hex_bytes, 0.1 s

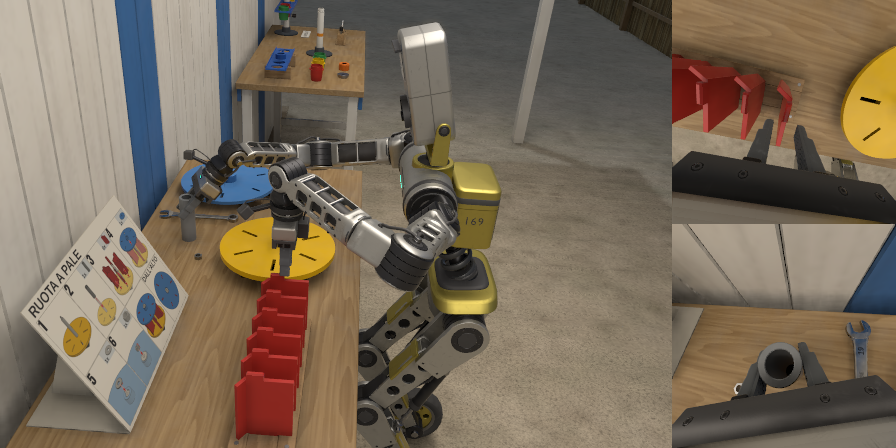R -369 826 1480, -64 74 -20, -29 1 96, 39. L -64 729 1092, 0 100 0, 5 0 100, 30. Base. Camera 1766, 3 50 87, 100 -6 0

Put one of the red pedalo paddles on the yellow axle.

82F7FF7CC800800800FF9800800800800800800BA2800800800
